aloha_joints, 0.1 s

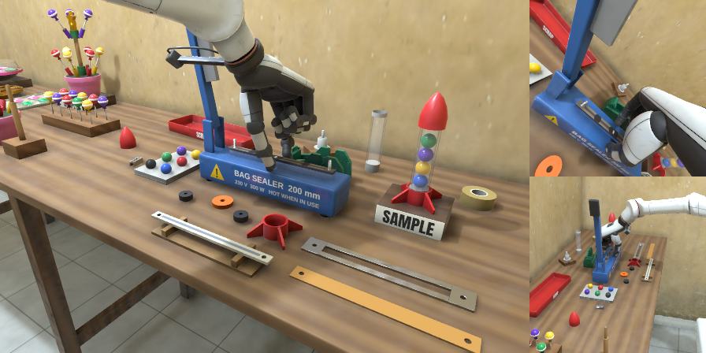R joints 30 12 92 0 44 -49, 645 -298 83, -1 -21 -98, 100 -5 0, 25, tips 21 35 177, 22 99 178, 9 62 105, -14 57 94, -30 56 84. Torso joints 262. Base. Camera 59 -600 344, 79 45 -42, 49 -87 0
[0.517, 0.217, 1.609, -0.001, 0.766, -0.855, 0.18, 0.021, 0.035, 0.177, 0.022, 0.099, 0.178, 0.009, 0.062, 0.105, -0.014, 0.057, 0.094, -0.030, 0.056, 0.084, 0.262, 0.000, 0.000, 0.000]

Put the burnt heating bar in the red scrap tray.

[0.517, 0.217, 1.610, -0.001, 0.765, -0.855, 0.16, 0.021, 0.039, 0.177, 0.022, 0.097, 0.178, 0.009, 0.062, 0.105, -0.014, 0.057, 0.094, -0.030, 0.056, 0.085, 0.262, 0.000, 0.000, 0.000]
